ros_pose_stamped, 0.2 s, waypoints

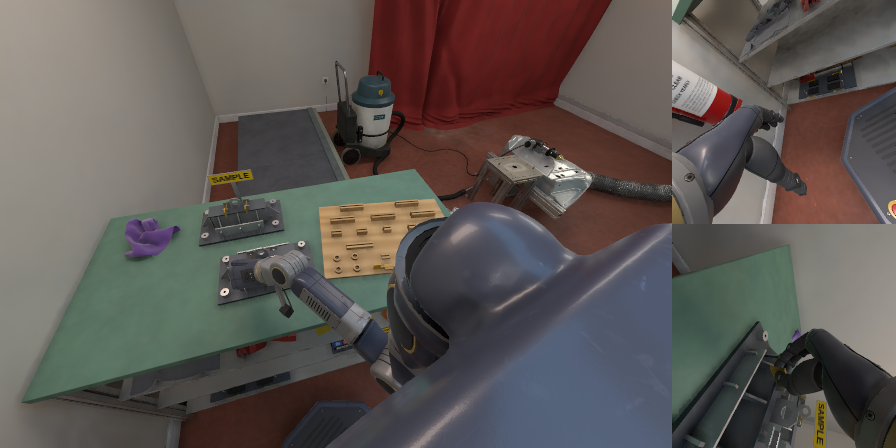R 532 -133 968, 60 -26 -75, 43 90 3, 0, tips 15 40 124, 23 54 125, 6 53 125, -10 43 56, -22 42 51. L 91 271 616, 0 0 -100, -100 0 0, 96, tips 15 12 123, 21 -106 124, 4 -106 125, -13 -107 122, -28 -104 102. Base. Head -45 48. Camera 87 -55 1605, 48 -47 -74, -70 -71 0
right_pose: {position: {x: 0.5317, y: -0.1334, z: 0.9681}, orientation: {x: 0.213, y: 0.912, z: -0.062, w: 0.345}}
right_gripper: {position: 0.0000}
right_thumb: {thumb_x: 0.0148, thumb_y: 0.0395, thumb_z: 0.1235}
right_index: {index_x: 0.0231, index_y: 0.0539, index_z: 0.1250}
right_middle: {middle_x: 0.0060, middle_y: 0.0526, middle_z: 0.1252}
right_ring: {ring_x: -0.0103, ring_y: 0.0426, ring_z: 0.0561}
right_little: {little_x: -0.0220, little_y: 0.0420, little_z: 0.0508}
left_pose: {position: {x: 0.0915, y: 0.2714, z: 0.6160}, orientation: {x: 0.707, y: -0.707, z: 0.001, w: 0.001}}
left_gripper: {position: 0.0960}
left_thumb: {thumb_x: 0.0150, thumb_y: 0.0120, thumb_z: 0.1231}
left_index: {index_x: 0.0211, index_y: -0.1057, index_z: 0.1242}
left_middle: {middle_x: 0.0040, middle_y: -0.1062, middle_z: 0.1253}
left_ring: {ring_x: -0.0125, ring_y: -0.1069, ring_z: 0.1215}
left_little: {little_x: -0.0282, little_y: -0.1044, little_z: 0.1022}
base: {forward: 0.0000, left: 0.0000, turn_left: 0.000}
head: {pan: -0.781, tilt: 0.836}

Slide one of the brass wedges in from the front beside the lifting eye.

right_pose: {position: {x: 0.5402, y: -0.1384, z: 0.9680}, orientation: {x: 0.210, y: 0.913, z: -0.059, w: 0.346}}
right_thumb: {thumb_x: 0.0170, thumb_y: 0.0567, thumb_z: 0.1164}
right_index: {index_x: 0.0216, index_y: 0.0454, index_z: 0.1212}
right_middle: {middle_x: 0.0053, middle_y: 0.0429, middle_z: 0.1201}
right_ring: {ring_x: -0.0107, ring_y: 0.0421, ring_z: 0.0560}
right_little: {little_x: -0.0213, little_y: 0.0412, little_z: 0.0513}
left_pose: {position: {x: 0.0911, y: 0.2706, z: 0.6165}, orientation: {x: 0.707, y: -0.707, z: 0.001, w: 0.001}}
base: {forward: 0.0003, left: 0.0009, turn_left: 0.000}
head: {pan: -0.776, tilt: 0.836}
